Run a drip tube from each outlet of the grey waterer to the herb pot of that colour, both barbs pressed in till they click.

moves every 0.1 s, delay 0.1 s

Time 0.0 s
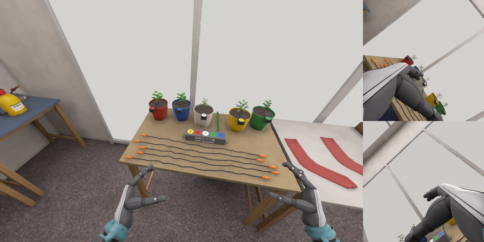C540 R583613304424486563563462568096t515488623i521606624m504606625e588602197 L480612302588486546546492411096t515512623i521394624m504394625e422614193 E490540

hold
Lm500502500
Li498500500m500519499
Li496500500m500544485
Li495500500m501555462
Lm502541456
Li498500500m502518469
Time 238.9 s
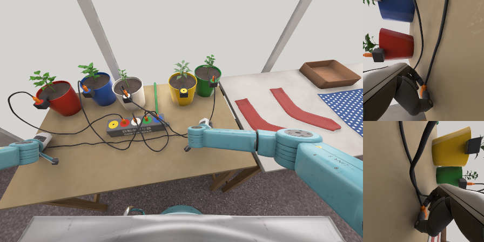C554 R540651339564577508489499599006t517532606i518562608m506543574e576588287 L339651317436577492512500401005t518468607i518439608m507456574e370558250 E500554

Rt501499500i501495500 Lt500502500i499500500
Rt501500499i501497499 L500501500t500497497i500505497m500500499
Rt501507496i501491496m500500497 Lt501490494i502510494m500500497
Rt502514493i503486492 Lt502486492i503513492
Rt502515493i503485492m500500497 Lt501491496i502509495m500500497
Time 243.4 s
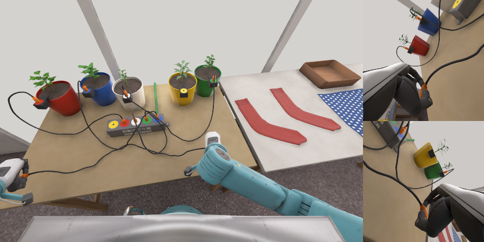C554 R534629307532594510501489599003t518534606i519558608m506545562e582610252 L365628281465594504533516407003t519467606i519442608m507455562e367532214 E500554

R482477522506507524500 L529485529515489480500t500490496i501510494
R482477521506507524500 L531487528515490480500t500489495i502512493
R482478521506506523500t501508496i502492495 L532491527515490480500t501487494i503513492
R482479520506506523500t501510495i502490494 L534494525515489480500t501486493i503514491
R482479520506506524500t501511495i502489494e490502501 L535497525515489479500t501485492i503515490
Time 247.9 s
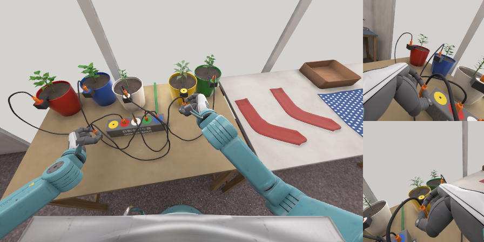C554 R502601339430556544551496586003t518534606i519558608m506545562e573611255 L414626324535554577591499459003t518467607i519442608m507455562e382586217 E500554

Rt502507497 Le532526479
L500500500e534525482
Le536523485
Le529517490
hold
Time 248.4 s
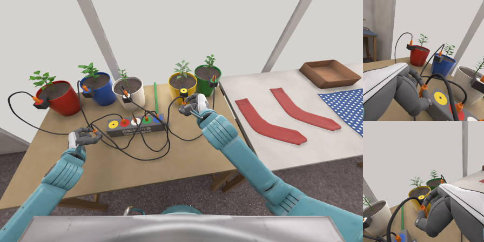C554 R502601339430556544551496586003t519534606i519558608m506545562e573611255 L414625324535554577591499460003t518467607i519442608m507455562e399599207 E500554

hold
hold
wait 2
L502500504
L504500510501500500500
L508500518502500499500
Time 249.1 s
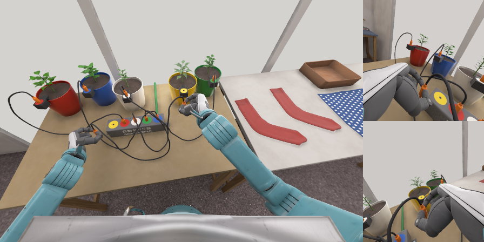C554 R502601339430556544551496586003t519534606i519558608m506545562e573611255 L414625324534554577591499460003t518467607i519442608m507455562e402602207 E500554

L511501525502500499500
L512502528502500500500
L511503527502500500500
L509505522t501492496i501508496
L507506517501500500500e507505516
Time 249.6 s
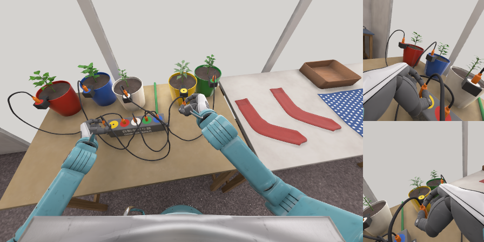C554 R502601339430556544551496586003t519534606i519558608m506545562e573611255 L419626335535551579591500460003t518467607i519442608m507455562e408608218 E500554

L505506510
L502505504
hold
L500501500
L500501500
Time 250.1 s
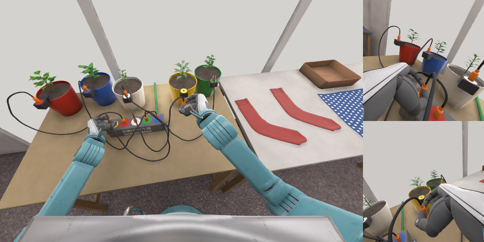C554 R502601339430556544551496586003t519534606i519558608m506545562e573611255 L421629342535550579591501459003t518467606i519442608m507455562e411610223 E500554

hold
hold
hold
L500501500497500499500
L500503500495500499500t500491496i501509495
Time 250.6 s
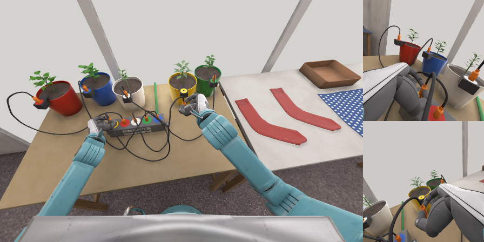C554 R502601339430556544551496586003t519534606i519558608m506545562e573611255 L421629342535550579591500460003t518467606i519442608m507455562e411610223 E500554

L500504500496500499500
L500505500t501491496
L500505500500500500500
L500506500500499501500
L500508499500492502500t501489495i502511494
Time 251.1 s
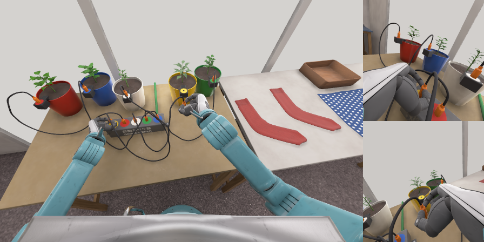C554 R502601339430556544551496586003t519534606i519558608m506545562e573611255 L421631342535553577591498460003t518466606i518442608m507455562e410610224 E500554

L501509499500486503500t501488494i503512493
L502506499501489502500t501486493i503514492
Lt501484492i502516490
L498504500t501483491i500516490
R499500501 Lt501482490i502518488
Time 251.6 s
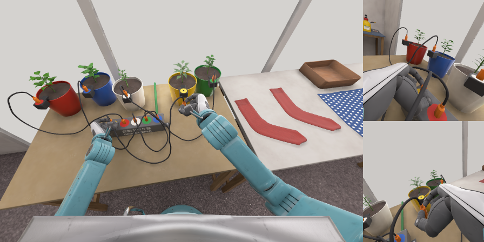C554 R502601339430556544551496586003t519534606i519558608m506545562e573611255 L421632342523553582596501473002t519466606i519442608m507455562e421613224 E500554

Li504518488
hold
hold
hold
L500506499499492502500t501481489i504519487e512503504
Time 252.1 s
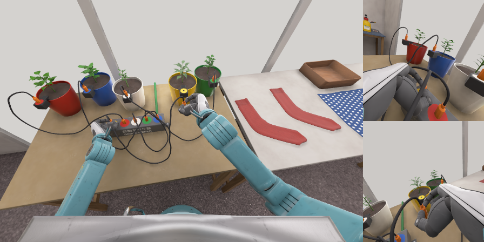C554 R502601339430556544551496586003t519534606i519558608m506545562e573611255 L421633342523553582596501473002t519466606i519442608m507455562e421614225 E500554

L501509498500487505500t501480489e521505506
L501510498501496505500
L500511499500510503500
L498511499499517502500
L498510499499519501500
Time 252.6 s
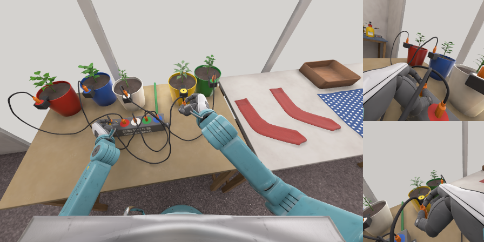C554 R502601339430556544551496586003t519534606i519558608m506545562e573611255 L421634343519552583596508473002t520465606i519442608m507455562e422614225 E500554

L499510499499519500500
L499509499498518500500
L499509498498512500500
hold
hold
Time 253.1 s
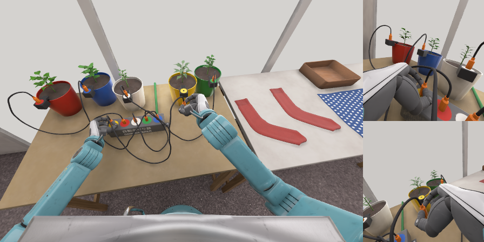C554 R502601339430556544551496586003t519534606i519558608m506545562e573611255 L421634342541552575585509448002t521465606i518442608m507455562e404607224 E500554

L501510498499492499500e516509498
L501511498499484499500
L501512497498481500500
L501512497498481500500
L501510498499480500500
